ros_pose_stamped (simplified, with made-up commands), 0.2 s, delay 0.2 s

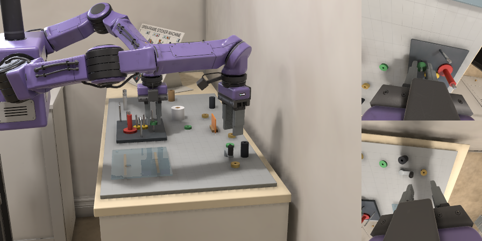R 637 -390 128, 0 0 -100, 17 -99 0, 46. L 463 -85 67, 0 0 -100, -100 10 0, 24. Base. Camera 230 -1585 574, 20 93 -32, 98 -22 -2
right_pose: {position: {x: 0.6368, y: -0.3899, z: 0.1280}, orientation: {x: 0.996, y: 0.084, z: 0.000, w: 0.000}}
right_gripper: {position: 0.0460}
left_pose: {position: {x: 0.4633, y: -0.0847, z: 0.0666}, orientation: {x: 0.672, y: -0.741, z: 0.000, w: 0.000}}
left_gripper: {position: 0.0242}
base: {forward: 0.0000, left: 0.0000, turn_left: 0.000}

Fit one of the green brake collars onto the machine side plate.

right_pose: {position: {x: 0.6369, y: -0.3900, z: 0.1278}, orientation: {x: 0.996, y: 0.084, z: 0.000, w: 0.000}}
left_pose: {position: {x: 0.4631, y: -0.0849, z: 0.0396}, orientation: {x: 0.671, y: -0.741, z: 0.001, w: 0.000}}
left_gripper: {position: 0.0155}
